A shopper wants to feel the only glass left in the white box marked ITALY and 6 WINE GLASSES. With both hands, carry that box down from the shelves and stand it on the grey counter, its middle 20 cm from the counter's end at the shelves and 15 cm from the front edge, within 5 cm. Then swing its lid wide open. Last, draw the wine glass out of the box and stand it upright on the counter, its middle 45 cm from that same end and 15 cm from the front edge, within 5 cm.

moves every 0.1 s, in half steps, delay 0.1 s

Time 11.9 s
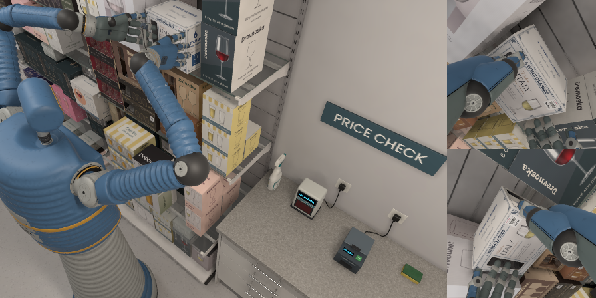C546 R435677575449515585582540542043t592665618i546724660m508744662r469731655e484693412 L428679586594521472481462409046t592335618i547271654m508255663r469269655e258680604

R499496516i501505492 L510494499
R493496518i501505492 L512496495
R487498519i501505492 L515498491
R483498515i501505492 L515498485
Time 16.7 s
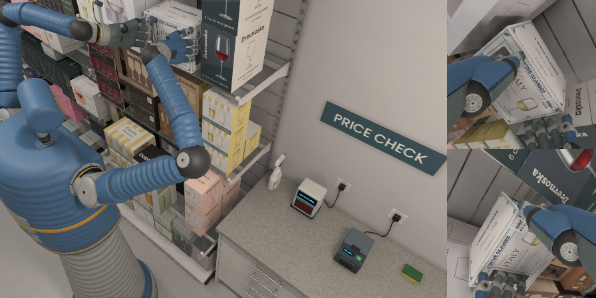C546 R442678583450520584583538541047t592665618i547730653m508746661r469732654e484691417 L440680581597521488497463407047t592335618i547270652m508253661r469269655e273668594

R459494459500508500500i500498502m500498502 L465494459498514498500
R459494459502508500500i499498502 L467496460500514500500m499502503
R466494468502506500500m500498502r501498502e494494494 L472496466500514500500m499502502
R477496480i500498502m500498502r501498502e500500502 L484496477i500502502m500501501
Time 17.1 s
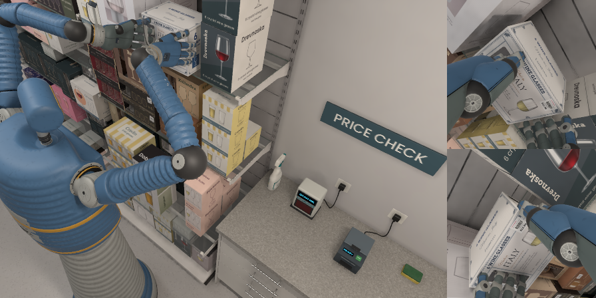C546 R437677577455519587586537535046t592665618i547729654m507745662r469732654e481688413 L435680575597520483492463408046t592335618i547271654m507254661r469269655e269669595

Re505504508 Li500502503m500501501
R492498501500496500500r501498502 L498498496m501503503
Rr502498503
Rm501498502
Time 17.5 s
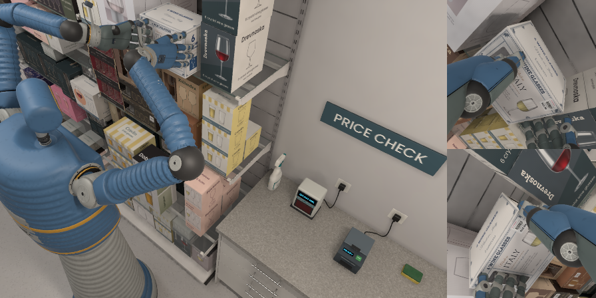C546 R436678575457520588586538534046t592665618i547729654m507745662r469731655e481688413 L434680573596521481490463408046t592335618i547271654m507255662r469269655e268669595

hold
Ri500499502
R492494497 L488496497
R501492492500498500500 L478496502
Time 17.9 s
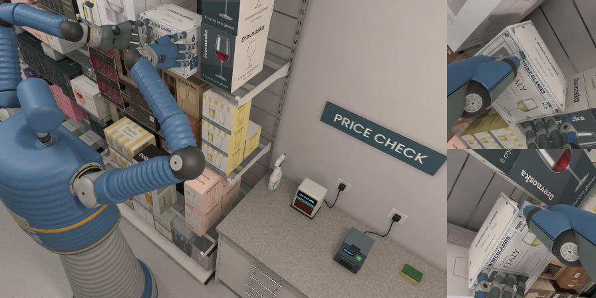C546 R436678575457520588586538534046t592665618i547729654m508745662r470731655e481688413 L434680573596521481490463408046t592335618i547271654m508256663r469269655e268669595

R507492490m500498503 L472496504
R511492493500500498500 L470496504500502498500m500501501
R512494501i500501499m500501499r499501499 L472496498i500500499m500499499
R512494507m500502498r499502498 L476496492i500499498m500498498
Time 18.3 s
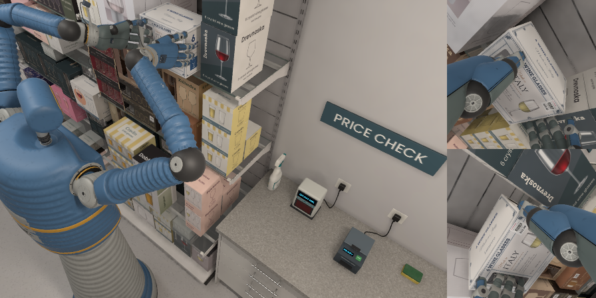C546 R438677574457520588586537534044t592665618i547728656m508743665r471729658e482689412 L430680573596520480488463408044t592335618i547273656m508257664r469269655e264671596

R511492513 L475494482i500498498
R511492517 L468494472
R511490519 L462492465
R511490521 L459492463
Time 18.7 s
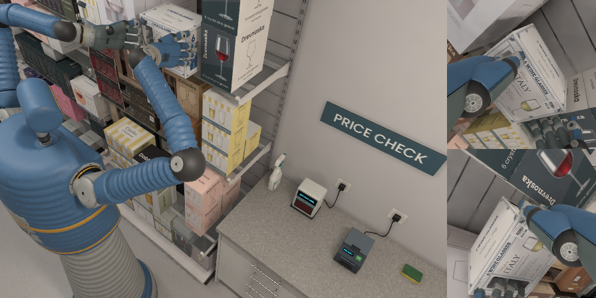C546 R440676576457521588587537534046t592665618i547729655m508745663r470731655e482689414 L427680571596520480488463408046t592335618i547271654m508255662r469269655e261670595

R509490521 L460490469e490504499
R511490521 L460490477500498502500e493510510
R510490523 L463490491e498520524
R512492523 L464488505500498502500e496524528
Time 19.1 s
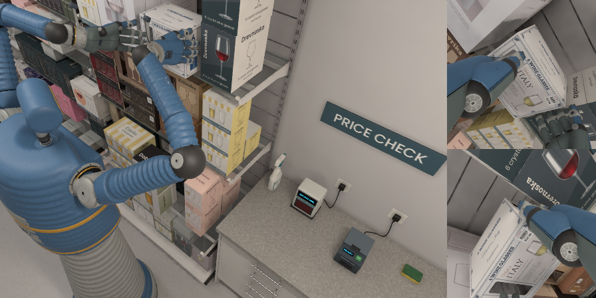C546 R443675579457521588586537534046t592665618i547729655m508745663r470731655e482688416 L421679566596520481490463408046t592335618i547271654m508255662r469269655e258670594

R512490523 L461486517500498502500e484526525
R512490523 L454482527500498502500
R511490521 L450482530502496502500
R509488519 L450480530
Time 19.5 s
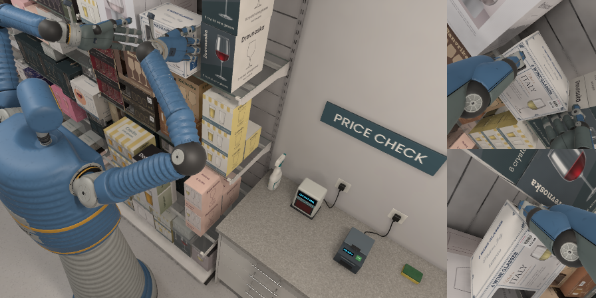C546 R446674584457521588586537534046t592665618i547729655m508745663r470731655e482687419 L415677569596521483492463408046t592335618i547271654m508255662r469269655e254674597

R507490519e506500527 L460482529502496500500
R509490519 L470486530
R509492515 L486488529
L500492532500498502500
